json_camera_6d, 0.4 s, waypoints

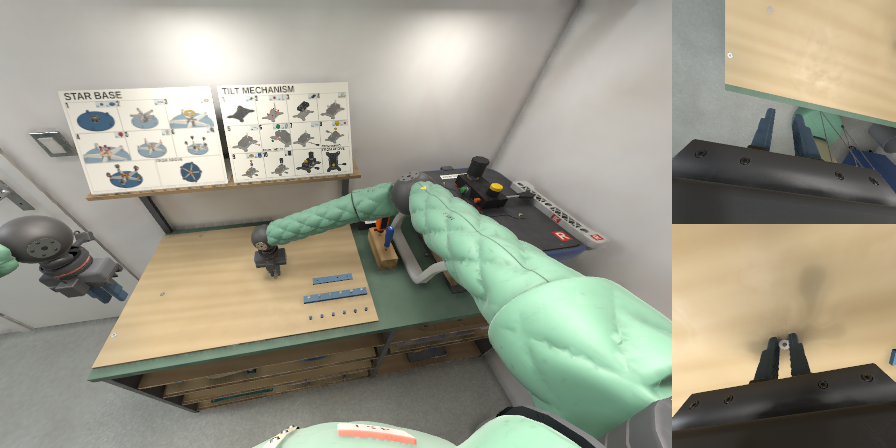R -246 198 911, 0 73 68, 99 -11 12, 15. L -551 179 555, 0 73 69, 99 -11 12, 26. Base. Head -6 43. Camera 1534, 1 -73 -69
{"right": {"position": [-0.246, 0.198, 0.911], "rotation": [-0.162, -0.676, 0.719, 0.987, -0.108, 0.120], "gripper": 0.015}, "left": {"position": [-0.551, 0.179, 0.555], "rotation": [-0.167, -0.676, 0.717, 0.986, -0.111, 0.124], "gripper": 0.026}, "base": [0.000, 0.000, 0.000], "head": [-0.100, 0.749]}

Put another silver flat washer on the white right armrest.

{"right": {"position": [-0.207, 0.196, 0.869], "rotation": [-0.162, -0.676, 0.718, 0.987, -0.109, 0.120], "gripper": 0.000}, "left": {"position": [-0.551, 0.179, 0.555], "rotation": [-0.167, -0.677, 0.717, 0.986, -0.111, 0.124], "gripper": 0.026}, "base": [0.000, 0.000, 0.000], "head": [-0.100, 0.749]}
